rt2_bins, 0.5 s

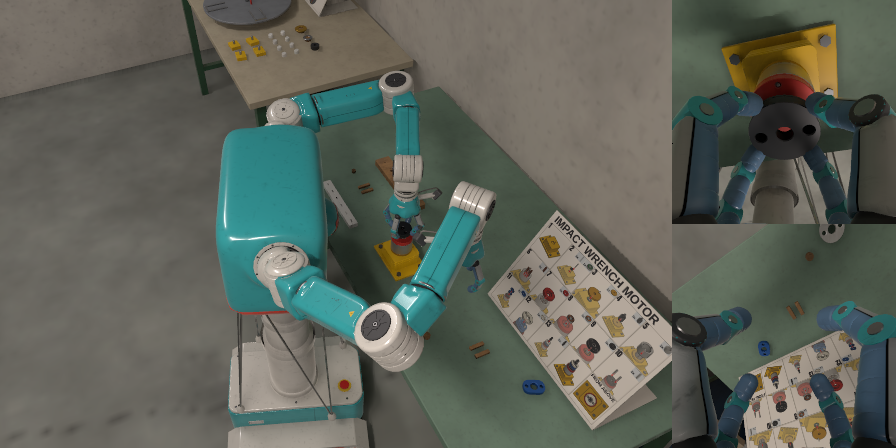R 398 -302 334, 0 0 -100, 83 56 0, 65, tips 0 -39 123, 39 0 123, 0 39 123, -39 0 123. L 346 27 131, 0 0 -100, 80 -60 0, 47, tips 0 30 123, 29 0 123, 0 -30 123, -31 0 123. Base. Camera 105 -1058 1329, 4 68 -73, 100 -7 -2

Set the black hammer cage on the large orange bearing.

0 128 128 128 128 128 128 123 128 128 128 128 128 128 128 128 128 128 128 128 129 128 124 128 127 128 191 128 128 128 128 128 128 128 128 128 128 128 128 128 128 128
